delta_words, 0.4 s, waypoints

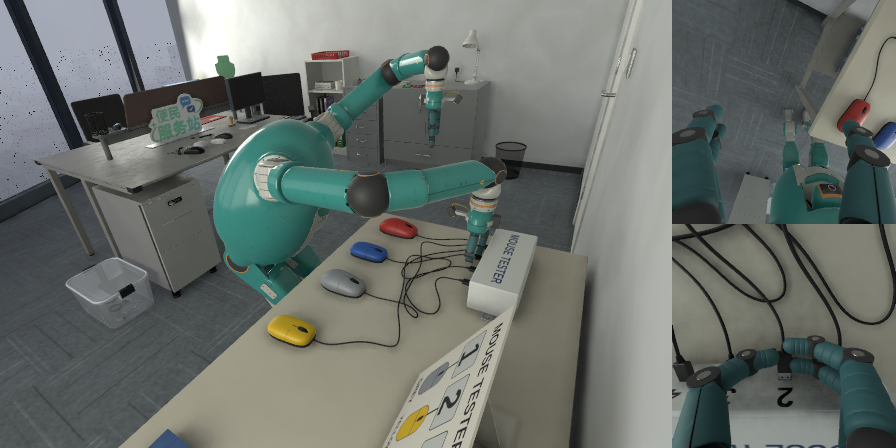R 311 558 779, -5 100 1, 54 2 84, 7, tips 0 -14 129, 12 8 131, -12 13 131. L 292 352 1185, 0 100 0, -26 0 -97, 126, tips 0 75 145, 12 -74 147, -12 -74 147. Base. Camera 589, -4 48 87, 100 8 0

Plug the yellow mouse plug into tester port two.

R right 9 near 6 tipaway 0 close 7t500515491i500489492m500488493 L right 0
